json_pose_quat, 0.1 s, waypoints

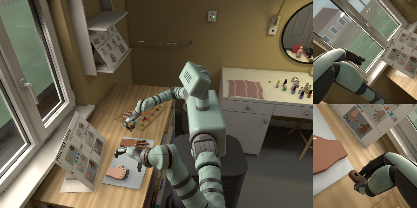R 470 -281 853, 0 -1 -100, 99 14 -1, 15, tips 13 24 104, 18 52 105, 3 52 105. L 355 363 1250, 38 -18 -91, -82 38 -42, 81, tips 13 10 103, 18 -89 104, 3 -90 105. Base. Camera 208 946 1930, 5 -82 -58, -100 -4 -3
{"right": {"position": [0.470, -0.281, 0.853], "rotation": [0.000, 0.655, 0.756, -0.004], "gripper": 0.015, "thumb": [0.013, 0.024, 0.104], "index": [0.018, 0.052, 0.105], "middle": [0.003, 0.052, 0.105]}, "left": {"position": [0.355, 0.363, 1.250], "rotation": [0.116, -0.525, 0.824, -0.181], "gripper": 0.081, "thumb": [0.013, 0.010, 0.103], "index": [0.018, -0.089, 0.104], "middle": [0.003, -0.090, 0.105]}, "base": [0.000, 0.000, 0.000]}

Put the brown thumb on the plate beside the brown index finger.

{"right": {"position": [0.456, -0.165, 0.845], "rotation": [-0.001, 0.576, 0.817, -0.003], "gripper": 0.001, "thumb": [0.013, 0.034, 0.102], "index": [0.017, 0.045, 0.103], "middle": [0.004, 0.047, 0.104]}, "left": {"rotation": [0.116, -0.525, 0.824, -0.180]}}
